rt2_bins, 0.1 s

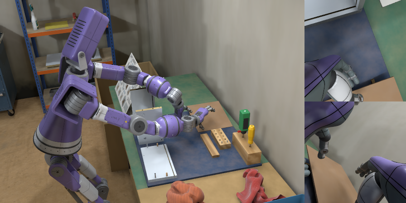R 728 8 908, 56 36 -75, 54 53 65, 96, tips 15 -10 123, 21 106 124, 4 106 125, -12 107 121. L 650 102 900, 82 30 -48, 51 -2 86, 24, tips 15 -27 124, 21 -66 125, 4 -66 125, -12 -67 122. Base. Camera 154 -1611 1999, 14 86 -49, 98 -20 -6

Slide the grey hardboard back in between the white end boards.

0 128 128 128 128 128 128 1 128 128 128 128 128 128 128 128 128 128 128 128 128 128 128 128 128 128 193 128 128 128 128 128 128 128 128 128 128 128 128 128 128 128
